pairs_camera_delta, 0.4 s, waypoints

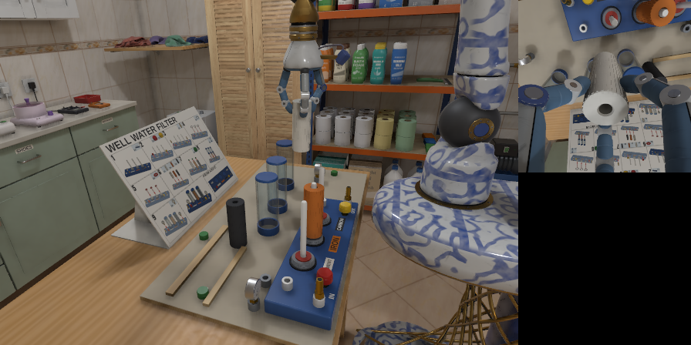R 101 -149 760, 4 91 42, -88 23 -42, 36, tips 0 -25 146, 23 13 146, -23 14 146. Base. Camera 1308, -4 -91 -41

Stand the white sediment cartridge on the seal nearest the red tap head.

position x=+4 y=+7 z=-18 rotation rx=-0.5 ry=+0.2 rz=-0.3 grip=-15 thumb thumb_x=+0 thumb_y=+17 thumb_z=-7 index index_x=-21 index_y=-12 index_z=-10 middle middle_x=+21 middle_y=-13 middle_z=-10 | base forward=+0 left=+0 turn_left=+0.0
